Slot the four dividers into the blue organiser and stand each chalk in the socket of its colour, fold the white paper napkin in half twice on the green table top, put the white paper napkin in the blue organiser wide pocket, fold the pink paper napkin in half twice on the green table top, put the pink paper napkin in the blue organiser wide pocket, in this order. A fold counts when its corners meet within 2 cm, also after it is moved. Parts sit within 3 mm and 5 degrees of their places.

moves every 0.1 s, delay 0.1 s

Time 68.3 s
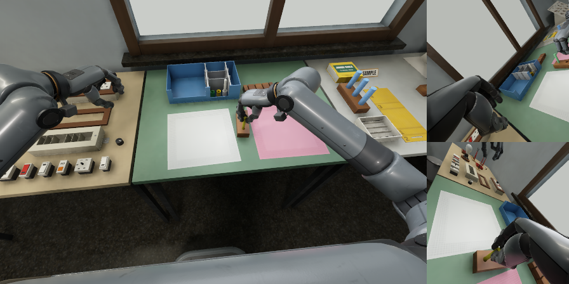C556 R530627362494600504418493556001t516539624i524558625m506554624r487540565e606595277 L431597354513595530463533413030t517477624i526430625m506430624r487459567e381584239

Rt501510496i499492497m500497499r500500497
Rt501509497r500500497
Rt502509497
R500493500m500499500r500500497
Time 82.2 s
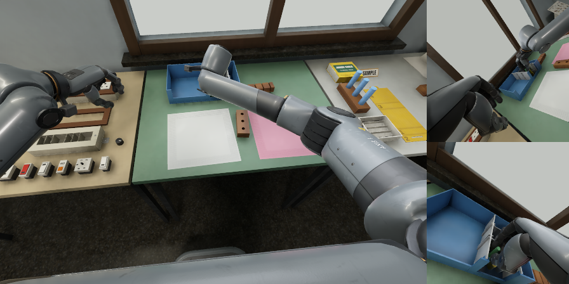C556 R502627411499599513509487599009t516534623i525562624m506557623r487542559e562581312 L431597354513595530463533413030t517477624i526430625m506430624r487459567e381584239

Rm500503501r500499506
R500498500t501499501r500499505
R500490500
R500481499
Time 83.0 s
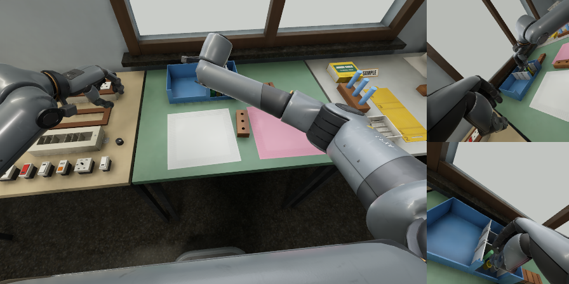C556 R501617407499599513509487599013t517532624i525562625m506561624r487540566e565580313 L431597354513595530463533413030t517477624i526430625m506430624r487459567e381584239

R497493486
R499498495
hold
hold
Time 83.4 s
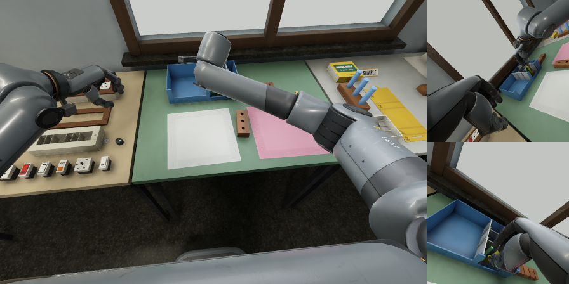C556 R500614402499599513509487599013t517532624i525562625m506561624r487540566e568580312 L431597354513595530463533413030t517477624i526430625m506430624r487459567e381584239

R495502487502494500500t500498500i500502500m500502501 Lt500502500i500497500m500497500
R489503473503487501500t500492500i501507500m500508501 Lt500508500i501492500m500492500
R487505464504483502500t500487500i501513500m500513500 Lt500513500i501487500m500487500
R486504462504482502500t500483500i502516500m500517500 Lt500515500i501486500m500486500
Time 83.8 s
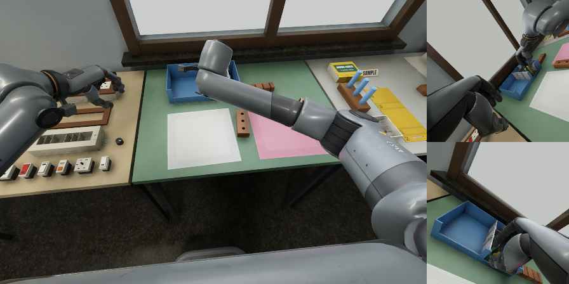C556 R497615394496599516497484599021t517528624i525566625m506566625r487540566e572582310 L431597354513595530463533413039t517481624i526425625m506425624r487459567e381584239

R485506461504482502500t500482500i502517500m500518500e523508486
R483507462505482502500t500486500i501513500m500514500e521506487
R484509462505481502500
R485511461504481502500
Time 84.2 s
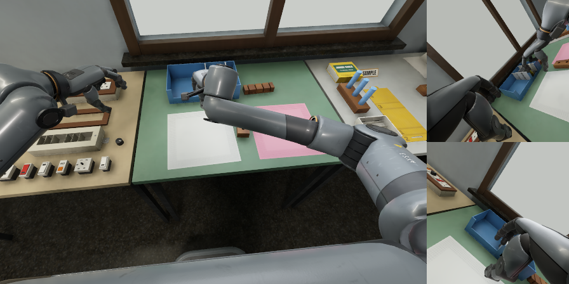C556 R490618378489597521472476593060t517509624i527585625m506586625r487540566e582586304 L431597354513595530463533413063t517493624i527414625m506413624r487459567e381584239

R485511462504482501500
R485513463504483501500
R485514464504483502500
R485516464504482502500
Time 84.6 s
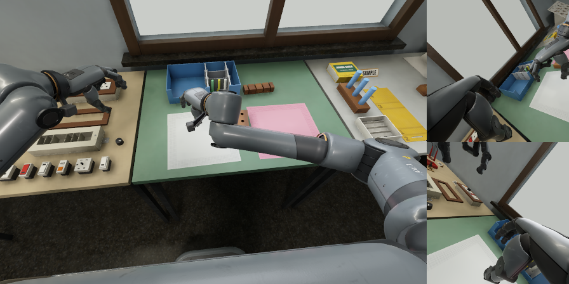C556 R483623362481595524449470580064t517507624i527587625m506587625r487540566e588590299 L431597354513595530463533413064t517494624i527413625m506413624r487459567e381584239

R486516465504482502500e509504490
R487517467504484502500e507504491
R489519474503487502500
R492521481502491501500
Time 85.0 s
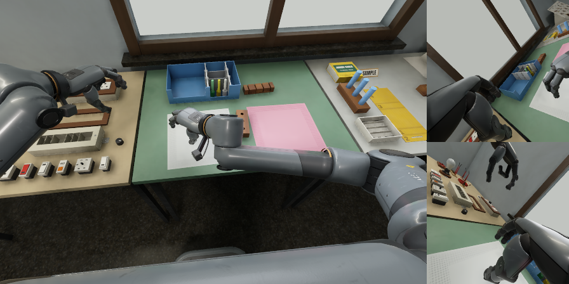C556 R477631348473593524431464563064t517507624i527587625m506587625r487540566e592593294 L431597354513595530463533413064t517494624i527413625m506413624r487459567e381584239

R495519490501495501500
R498517496
R500512499
R500508500
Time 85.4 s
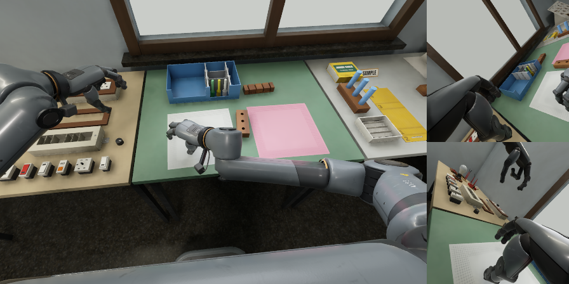C556 R475639344471593523428463558064t517507624i527587625m506587625r487540566e592597290 L431597354513595530463533413064t517494624i527413625m506413624r487459567e381584239

R500505500
R500505500
hold
hold
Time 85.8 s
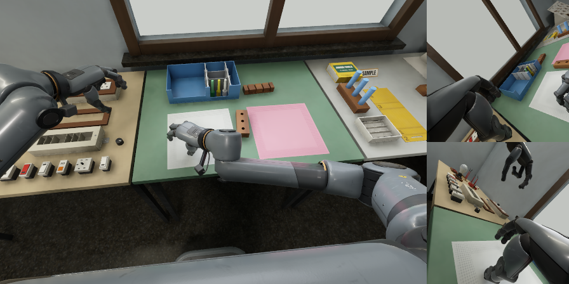C556 R475640344471593523428463558063t516507624i527587625m506587625r487540566e591598290 L431597354513594530463533413064t517494624i527413625m506413624r487459567e381584239

R500505501500500500500t501499499
hold
hold
Rt501498500 L499501501
hold
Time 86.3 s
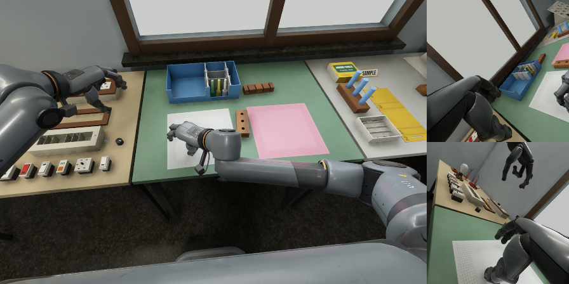C556 R475640344471593523427463558063t517508623i527587625m506587625r487540566e591597290 L431597354513594530463533413064t517494624i527413625m506413624r487459567e381584239

hold
Rt501497501 L500500501
hold
R498504497 L502504494502499498500
R494505490 L507511482505498494500
R490505481500501501500 L512518469509498491500
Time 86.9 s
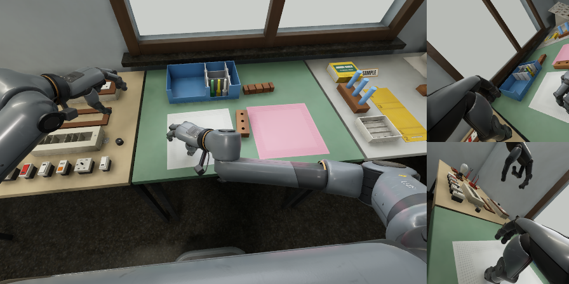C556 R475640343471593523427463558063t515508624i527587625m506587625r487540566e591597290 L432598352514594532465535413064t517494624i527413625m506413624r487459567e382585237

R486505474500502501500t503496500 L515522458512497488500
R486504472t503495500 L516524453514496487500
R487504474t503494500 L517526453514495486500
R490504480500501500500t504493500e492511491 L518528455514496487500e541502429
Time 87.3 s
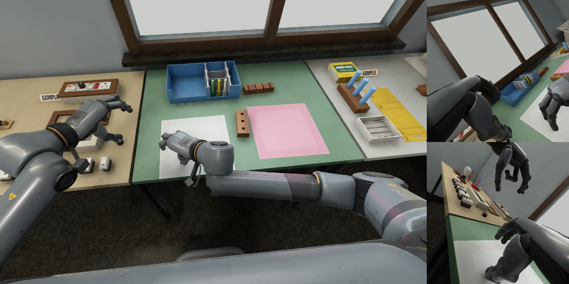C556 R470640333471593523428463559062t516509624i527587625m506587625r487540566e588603286 L439606335528582550477556420064t517494624i527413625m506413624r487459567e393597212

R492504485500502500500e494508494 L519531456514498487500
R495498489 L518533456514499488500
R498488494500501501500t503493500 L517535458513499488500
R509480495501498505500t501496500 L517535459513501488500
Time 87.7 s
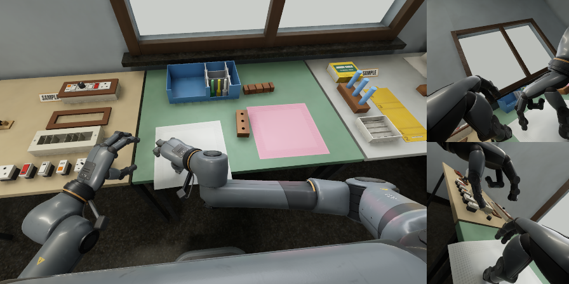C556 R467639327472593524429463560067t519504624i527587625m506587625r487540566e586605284 L447618317539563567493574434064t517494624i527413625m506413624r487459567e408594186

R526478491503493511500t499502500 L517535459513502488500
R539483486505489516500t498504500 L516537463515503489500
R546489482505485520500t498504500 L516541469517504492500
R548495481503483521500 L513541480518506495500
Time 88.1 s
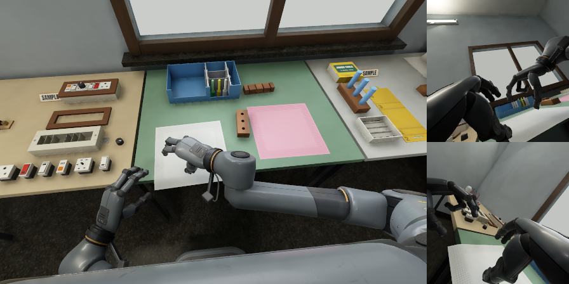C556 R478631322454585524430448549066t518505624i527587625m506587625r487540566e599602276 L454632301550540577505587451064t517494624i527413625m506413624r487459567e406588182

R550499481502484521500 L509539492519506499500
R549503481501488522500 L506532501517505501500
R549508481499493522500 L505525504513505502500
R549511481499500522500 L503516503508503502500
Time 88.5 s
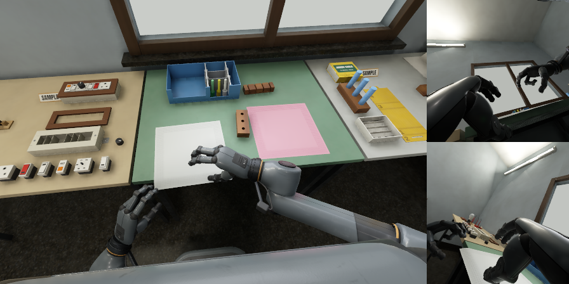C556 R498630313426566513441427534065t517506624i527587625m506587625r487540566e613597250 L459647297555519581504597475064t517494624i527413625m506413624r487459567e408601194

R548513481499508522500 L501507502504501501500
R542519481501514521500 L500502501501501500500
R531526484507519520500
R518532489512522516500
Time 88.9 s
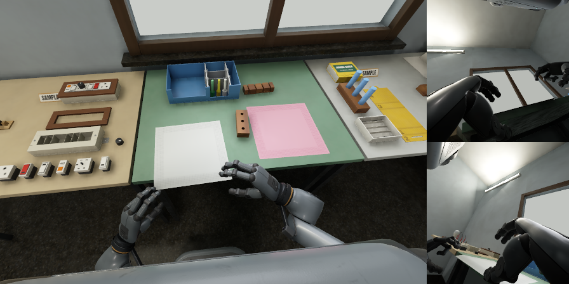C556 R516636306412540524471412538065t517506624i527587625m506587625r487540566e610599226 L459649297557514581502598481064t517494624i527413625m506413624r487459567e409605200

R503533494514524510500
R495529498514523506500
R493523499512520503500
R495516500508513501500
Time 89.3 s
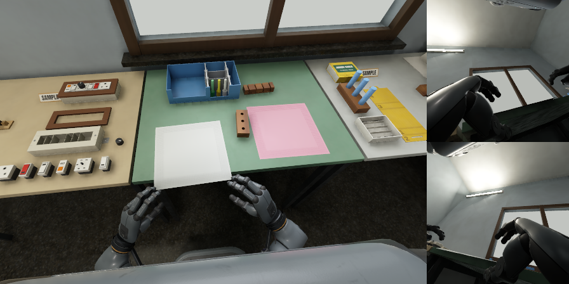C556 R518647304421519558495403524065t517506624i527587625m506587625r487540566e590609212 L459650297557515581502598480064t517494624i527413625m506413624r487459567e409605200

R498508500503506501500
hold
R500500500500500500500
hold
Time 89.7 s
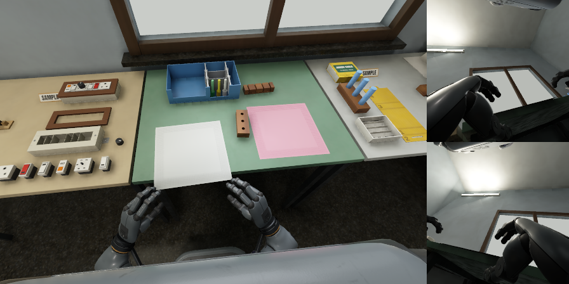C556 R517650304426515566498402520065t517506624i527587625m506587625r487540566e582612211 L459650297557515581502598480064t517494624i527413625m506413624r487459567e409605200

R498500505t500505500i500495500m500494500 L502499507500499500500t500494500i499505500m500506500
R494500513500499499500t500511500i499490500m500489500 L506498519500498500500t500488500i499511500m500511500
R491500518500498499500t500511500i499489500m500488500 L508497526500497499500t500488500i499512500m500512500
R490501519499497499500t500511500i499488500m500488500 L507498525500497499500t500489500i499512500m500512500
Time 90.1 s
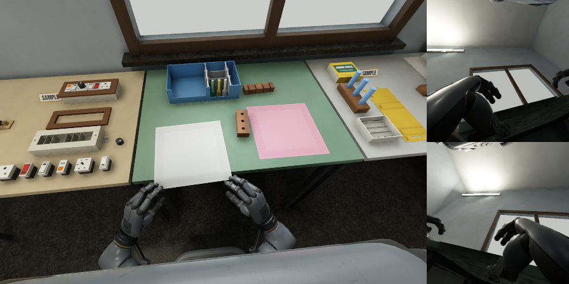C556 R515650308426515565497402519051t517512624i527580625m506580625r487540566e582613213 L461649303556515582503598481049t517486624i527421625m506421625r487459567e410607201

R490501517t500510500i499488500m500487500 L505498517t500490500i499512500m500512500
R492500514500499499500t500509500i499487500m500487500 L502497507t500491500i499512500m500512500
R495499509500499499500t500510500i499487500m500487500 L500497501t500490500i499513500m500512500
R498498504t500511500i499493500m500494500 L500497499t500489500i499506500m500505500
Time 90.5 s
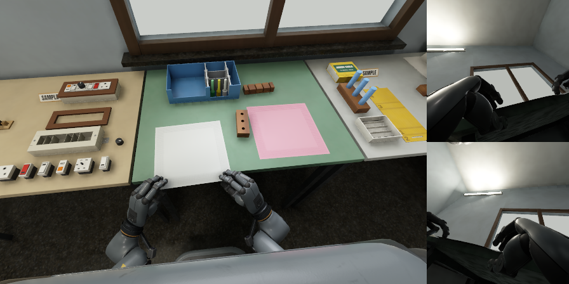C556 R511650314424516563496402519025t517524624i525565625m506565625r487540566e581616219 L462648309554514583504598481023t517475624i525435625m506435625r487459567e412610204

R499498502m500498499 L500497500t500491500i500505500m500506500
R500498501t500504499i500496499m500494498 L500498500t501493498i499506498m500506498r500500499
R500498501t501506497i499493498m500491497r500500498 L499498501t500499500i500502500m500502500
R500497500t501506498i499492498m500491498r500500497 L500498500t500497499i500502499m500501499
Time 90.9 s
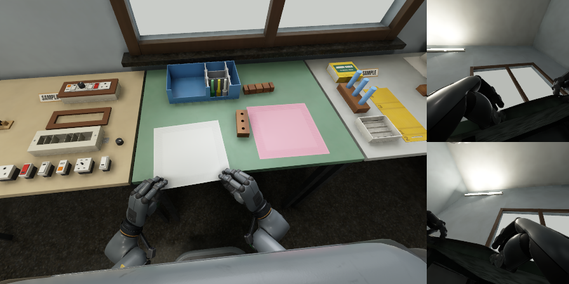C556 R511649315424516563495402520010t517533623i525558625m506561625r487540566e581616219 L462647308554514583504598481005t517464623i524443624m506442624r487459567e412609204

R500497500t500506498 L500497500t500494499i500502500m500502499r500500498
R501498500t500504499m500494498r500500497 L500497500t501491497i500504498m500504498r500500497
R500498500t500505499i500497499m500494498r500500497 Li500503499m500503499
Rt500506498i500496499m500494498 Lt500497499r500500497
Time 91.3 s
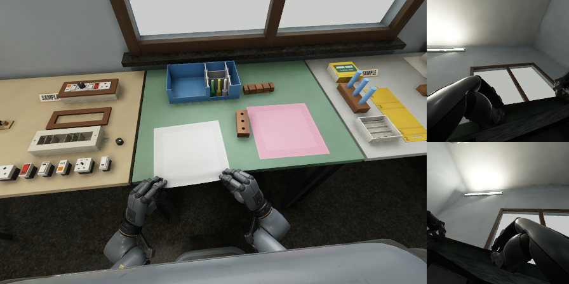C556 R511648315424516563495402520000t518538622i524553624m506556624r487540563e581616219 L462646308554514583504598481000t518459622i524445624m506445623r487459564e411609203

Rr500500497 Lt500499500i500501500r500500497
Rt500504499
Rt500503499i500497499r500501497 Lt500500501m500500501r500500497
Rt500502500m500497499 L500499500t500501500r500499498
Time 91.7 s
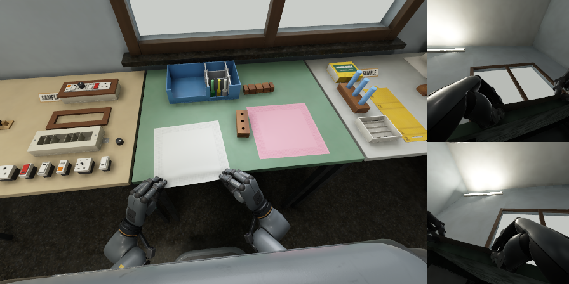C556 R511648315424516563495402520000t518537622i524553624m506555624r487540559e581616218 L462646308554514583504598481000t517459622i524445624m506445623r487459561e411609203

Rt500501500i500498500r500501499 Lr500499500
Rt500500501i500499500m500498499 Lt500501500
Rt500499500r500500502 Lt500501501i500500501m500499500r500500503
Rm500498500r500500503 Lt500502501r500501503
Rt500499500r500499504
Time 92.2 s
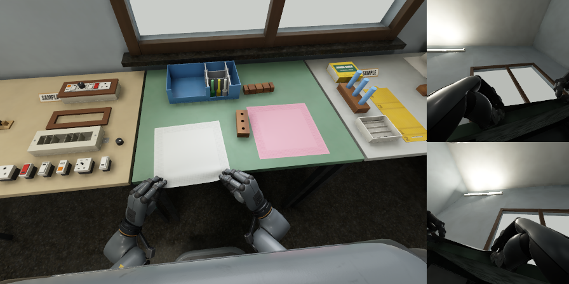C556 R511648315424516563495402520001t517536623i524552624m506555624r487542558e581616218 L462645308554514583504598481000t517461623i524445624m506445624r487459561e411609203

Lt500503501i500497500m500498501r500501505
Rr500499503
L501500500t500502500r500500503
Rt500499500r500500502
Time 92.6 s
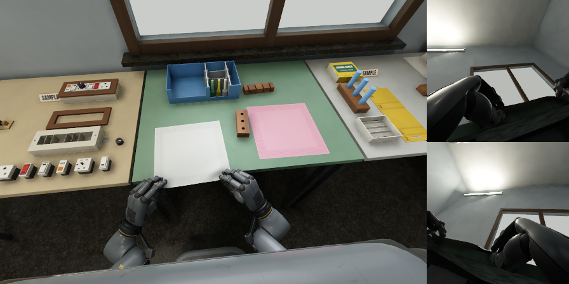C556 R511648315424516563495402520002t517535623i524552624m506554625r487540562e581616218 L462645308554514583504598481004t517464624i524443625m506443625r487460566e411609203

hold
Ri500500501r500500501
Rr500500501
R500500500t500501500 Lt500498500i500503500m500504500
Rt500503500i500499499m500497499r500500499 Lt500495500i500505500m500506500
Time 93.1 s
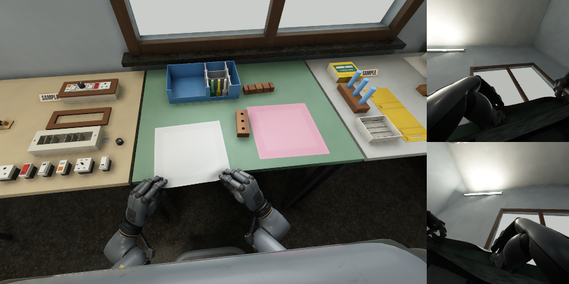C556 R511648315424516563495402520003t517534623i524552625m506554625r487540564e581616218 L463645308554514583504598481006t517464623i524442625m506442625r487460567e411609203

Ri500498499r500500498 Li499505500
Rt500503500 Lt500496500i500505500m500504499
Rr500501498 Lt500496500i499506499m500506499
Rm500497499 Lt500495500
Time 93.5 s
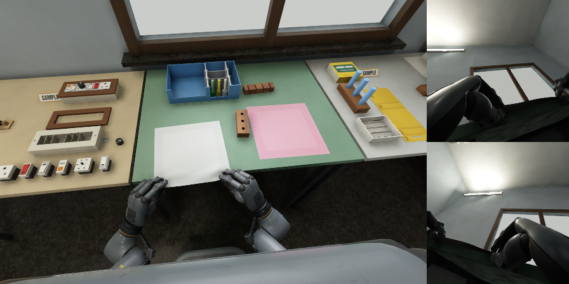C556 R511648315424516563495402520000t517536623i524552624m506554625r487540563e581616218 L463645308554514583504598481000t517461624i524447625m506447625r487460567e411609203

Rt500503499i500498499 L500500500t500493499
Rm500496498r500500499 Lt501493498m500504498r500500499
Lt501492497i499506498m500505497r500500497
hold
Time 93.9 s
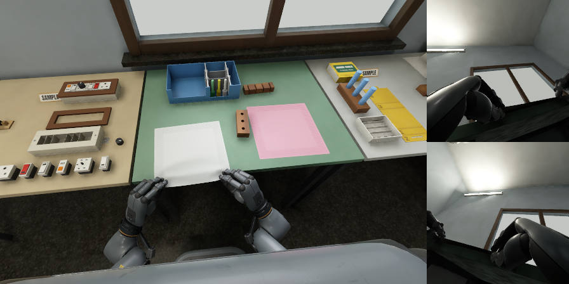C556 R511648315424516563495402520000t517536623i524552624m506554625r487541562e581616218 L463645308554514583504598481000t516461625i524447626m506449626r487460567e411609203

R500499500499500500500m500496499 L500499500499500500500m500505498r500500497
R500496501495500500500 L500497501495500499500r500500497
R500493503490500499500 L499493503490500499500r500499498
R499488505486500498500 L499488505485500498500
